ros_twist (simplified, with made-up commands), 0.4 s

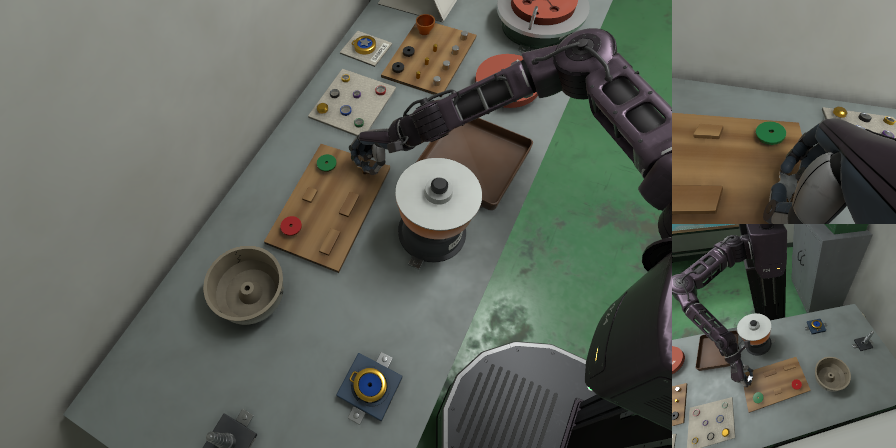R 613 -215 34, 17 48 -86, 94 -34 0, 6, tips 14 25 90, 15 51 92, 5 36 59, -8 34 53, -18 33 48. Base. Camera 297 310 901, 30 -38 -87, -87 -48 -9

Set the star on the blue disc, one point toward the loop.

twist: {linear: {x: -0.032, y: 0.060, z: 0.171}, angular: {x: 0.00, y: 0.00, z: 0.21}}
gripper: {position: 0.000}
thumb: {thumb_x: 0.000, thumb_y: 0.000, thumb_z: 0.000}
index: {index_x: 0.000, index_y: 0.001, index_z: 0.003}
middle: {middle_x: 0.000, middle_y: 0.000, middle_z: 0.000}
ring: {ring_x: 0.000, ring_y: 0.002, ring_z: -0.005}
little: {little_x: 0.000, little_y: 0.003, little_z: -0.005}
cmd_vel: {linear: {x: 0.000, y: 0.000}, angular: {z: 0.000}}
